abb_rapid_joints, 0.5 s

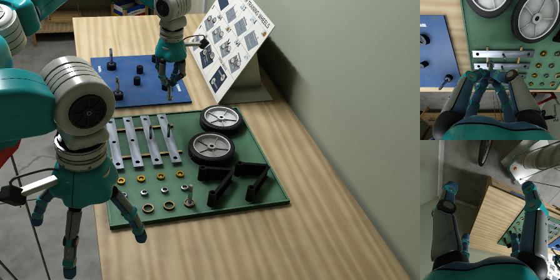R joints 134 57 -115 89 -46 83 130, 460 -210 1175, -1 0 -100, -7 100 0, 126, tips 0 -73 123, 72 0 123, 0 72 123, -72 0 123. L joints 92 96 -90 108 -75 82 11, 403 449 1022, 0 0 -100, 95 -32 0, 4, tips 0 9 122, 8 0 122, 0 -9 123, -11 0 123. Torso joints 442. Base. Camera 666 -617 1677, -10 79 -61, 98 19 9
T_ROB_R: MoveAbsJ [134.4,57.1,-115.4,89.4,-45.9,83.3,129.7], vmax, fine, tool0;
T_ROB_R: g_MoveTo 126.1;
T_ROB_R: Set_thumb [0.0,-72.6,123.2];
T_ROB_R: Set_index [72.4,0.0,123.3];
T_ROB_R: Set_middle [0.0,72.4,123.3];
T_ROB_R: Set_ring [-72.4,0.0,123.3];
T_ROB_L: MoveAbsJ [91.8,95.7,-89.9,108.0,-74.8,82.1,10.6], vmax, fine, tool0;
T_ROB_L: g_MoveTo 4.3;
T_ROB_L: Set_thumb [0.0,8.7,122.4];
T_ROB_L: Set_index [7.5,0.0,122.4];
T_ROB_L: Set_middle [0.0,-9.0,123.1];
T_ROB_L: Set_ring [-10.8,0.0,122.7];
Set_torso [442.5];
Set_base [0.0,0.0,0.0];

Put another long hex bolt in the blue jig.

T_ROB_L: MoveAbsJ [85.2,106.3,-90.2,97.8,-74.0,81.4,-11.4], vmax, fine, tool0;
T_ROB_L: g_MoveTo 0.0;
T_ROB_L: Set_thumb [0.0,0.2,117.6];
T_ROB_L: Set_index [-4.5,0.0,115.1];
T_ROB_L: Set_middle [-1.0,5.0,116.1];
T_ROB_L: Set_ring [2.2,0.0,114.9];
